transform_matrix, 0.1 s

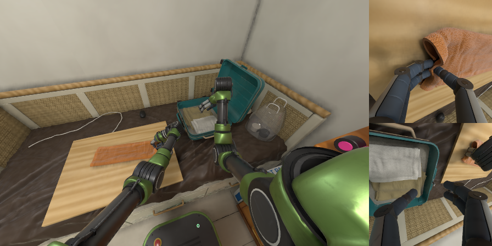R 669 -350 266, 29 42 -86, -27 90 35, 52, tips 0 -35 145, 12 34 147, -12 34 147. L 637 11 40, 12 39 -91, 10 91 40, 0, tips 0 13 146, 12 -3 146, -12 -6 146. Base. Head -18 46. Camera 111 -27 793, 66 -21 -72, -31 -95 0
right matrix: -0.920 -0.267 0.287 0.669 -0.129 0.898 0.420 -0.350 -0.370 0.349 -0.861 0.266; gripper: 0.052; thumb: 0.000 -0.035 0.145; index: 0.012 0.034 0.147; middle: -0.012 0.034 0.147
left matrix: -0.988 0.100 0.116 0.637 0.138 0.911 0.389 0.011 -0.066 0.400 -0.914 0.040; gripper: 0.000; thumb: 0.000 0.013 0.146; index: 0.012 -0.003 0.146; middle: -0.012 -0.006 0.146
base: 0.000 0.000 0.000
head: -0.313 0.803

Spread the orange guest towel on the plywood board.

right matrix: -0.920 -0.267 0.288 0.668 -0.129 0.899 0.419 -0.350 -0.370 0.348 -0.861 0.266
left matrix: -0.984 0.098 0.147 0.636 0.139 0.943 0.302 0.021 -0.109 0.318 -0.942 0.061; thumb: 0.000 -0.018 0.128; index: 0.012 0.018 0.134; middle: -0.012 0.017 0.133
